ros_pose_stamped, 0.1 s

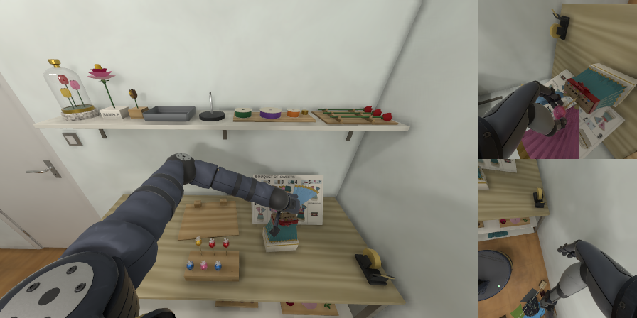R 331 -380 443, -41 11 -91, 88 -24 -42, 96, tips 15 -12 123, 21 106 124, 4 106 125, -13 107 122, -28 104 102. L 636 166 297, 50 51 -70, -50 83 25, 25, tips 15 -26 124, 24 -65 125, 6 -68 125, -10 -43 56, -22 -42 51. Base. Head 34 32. Camera 124 50 845, 71 48 -52, 56 -83 0
right_pose: {position: {x: 0.3312, y: -0.3802, z: 0.4431}, orientation: {x: -0.775, y: -0.594, z: 0.132, w: 0.170}}
right_gripper: {position: 0.0960}
right_thumb: {thumb_x: 0.0149, thumb_y: -0.0121, thumb_z: 0.1231}
right_index: {index_x: 0.0211, index_y: 0.1057, index_z: 0.1242}
right_middle: {middle_x: 0.0039, middle_y: 0.1063, middle_z: 0.1253}
right_ring: {ring_x: -0.0125, ring_y: 0.1067, ring_z: 0.1216}
right_little: {little_x: -0.0282, little_y: 0.1044, little_z: 0.1022}
left_pose: {position: {x: 0.6360, y: 0.1659, z: 0.2973}, orientation: {x: -0.205, y: 0.899, z: 0.210, w: 0.324}}
left_gripper: {position: 0.0251}
left_thumb: {thumb_x: 0.0151, thumb_y: -0.0262, thumb_z: 0.1241}
left_index: {index_x: 0.0244, index_y: -0.0648, index_z: 0.1254}
left_middle: {middle_x: 0.0059, middle_y: -0.0678, middle_z: 0.1251}
left_ring: {ring_x: -0.0101, ring_y: -0.0426, ring_z: 0.0558}
left_little: {little_x: -0.0218, little_y: -0.0420, little_z: 0.0511}
base: {forward: 0.0000, left: 0.0000, turn_left: 0.000}
head: {pan: 0.596, tilt: 0.551}

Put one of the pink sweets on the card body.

right_thumb: {thumb_x: 0.0149, thumb_y: -0.0120, thumb_z: 0.1231}
left_pose: {position: {x: 0.6362, y: 0.1658, z: 0.2962}, orientation: {x: -0.205, y: 0.899, z: 0.210, w: 0.325}}
left_gripper: {position: 0.0105}
left_thumb: {thumb_x: 0.0175, thumb_y: -0.0472, thumb_z: 0.1181}
left_index: {index_x: 0.0226, index_y: -0.0542, index_z: 0.1223}
left_middle: {middle_x: 0.0056, middle_y: -0.0578, middle_z: 0.1212}
left_ring: {ring_x: -0.0102, ring_y: -0.0427, ring_z: 0.0556}
left_little: {little_x: -0.0214, little_y: -0.0420, little_z: 0.0512}
head: {pan: 0.594, tilt: 0.551}
